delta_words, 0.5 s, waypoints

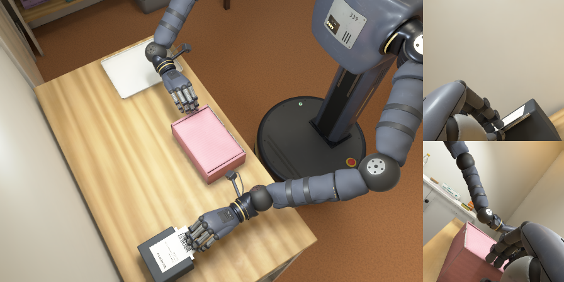R -72 1040 685, 35 73 -59, 39 -69 -61, 20, tips 15 29 125, 21 64 125, 5 65 125, -12 65 121, -27 67 109. L -67 1026 252, -69 58 -43, 50 81 31, 0, tips 15 -39 123, 21 -53 125, 4 -53 125, -13 -51 122, -28 -50 109. Base. Camera 1891, -1 88 47, 100 1 0

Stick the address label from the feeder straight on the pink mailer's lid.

R down 9 tipaway 1 close 15t500500500i500500500m500489497r500500500l500500500 L up 55 tipaway 0t501491497i499506498m501505498r501504498l500500500 B500500500
